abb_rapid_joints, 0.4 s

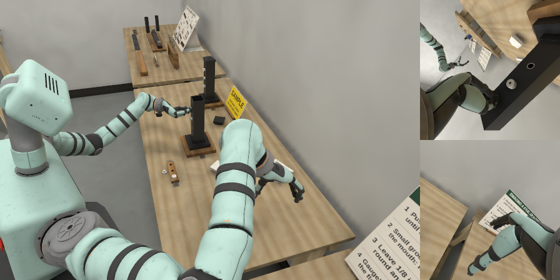R joints 113 97 -78 113 -140 115 -140, 489 -383 335, 1 0 -100, 77 -64 1, 81, tips 13 -10 103, 18 89 104, 3 90 105. L joints 44 32 8 78 123 -74 -131, 669 229 208, 93 -38 0, 38 93 0, 0, tips 11 -36 103, 19 -41 105, 3 -41 105. Torso joints 188. Base. Camera 85 -630 850, 50 61 -61, 78 -63 1
T_ROB_R: MoveAbsJ [113.4,97.5,-77.7,113.3,-139.5,115.1,-140.4], vmax, fine, tool0;
T_ROB_R: g_MoveTo 80.6;
T_ROB_R: Set_thumb [12.6,-10.3,103.3];
T_ROB_R: Set_index [17.8,89.0,104.3];
T_ROB_R: Set_middle [3.4,89.6,105.3];
T_ROB_L: MoveAbsJ [44.5,31.5,8.1,78.2,123.1,-74.0,-131.2], vmax, fine, tool0;
T_ROB_L: g_MoveTo 0.0;
T_ROB_L: Set_thumb [10.8,-35.6,102.5];
T_ROB_L: Set_index [19.2,-40.6,105.1];
T_ROB_L: Set_middle [2.6,-41.2,104.8];
Set_torso [188.4];
Set_base [0.0,0.0,0.0];

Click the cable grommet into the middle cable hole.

T_ROB_R: MoveAbsJ [113.3,97.3,-77.8,113.0,-139.5,114.9,-140.4], vmax, fine, tool0;
T_ROB_L: MoveAbsJ [44.0,31.7,8.2,79.0,123.0,-73.8,-130.8], vmax, fine, tool0;
T_ROB_L: Set_thumb [11.0,-36.6,102.3];
T_ROB_L: Set_index [18.6,-40.7,105.1];
T_ROB_L: Set_middle [2.6,-41.3,105.1];
Set_base [0.1,0.0,0.0];
